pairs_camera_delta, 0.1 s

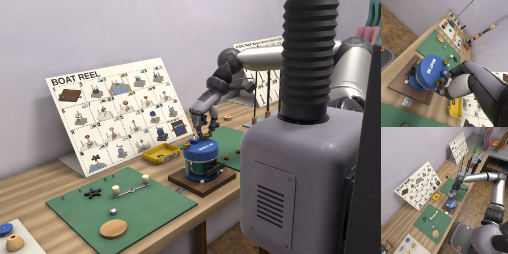R 41 19 859, 7 93 36, -85 24 -46, 5, tips 12 27 104, 13 52 105, 6 37 54, -8 34 48. Base. Camera 429, -5 -94 -35

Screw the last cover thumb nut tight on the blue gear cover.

position x=-1 y=+0 z=+0 rotation rx=+1.6 ry=+29.7 rz=+11.8 grip=-5 thumb thumb_x=+2 thumb_y=+11 thumb_z=-3 index index_x=+2 index_y=-12 index_z=-4 middle middle_x=+0 middle_y=+0 middle_z=-1 ring ring_x=+0 ring_y=+1 ring_z=-1 | base forward=+0 left=+0 turn_left=+0.0
